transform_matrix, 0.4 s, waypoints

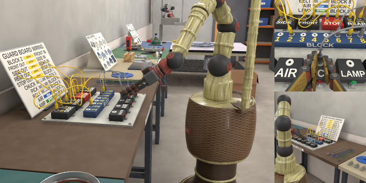R 595 156 936, 75 -30 -59, -33 -94 5, 12. Base. Camera 851 1497 1322, -22 -94 -27, -97 23 1
matrix: 0.568 -0.330 0.754 0.595 -0.155 -0.943 -0.296 0.156 0.808 0.051 -0.587 0.936; gripper: 0.012
base: 0.000 0.000 0.000

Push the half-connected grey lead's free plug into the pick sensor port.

matrix: 0.575 -0.329 0.749 0.593 -0.154 -0.943 -0.296 0.156 0.804 0.055 -0.593 0.919; gripper: 0.000
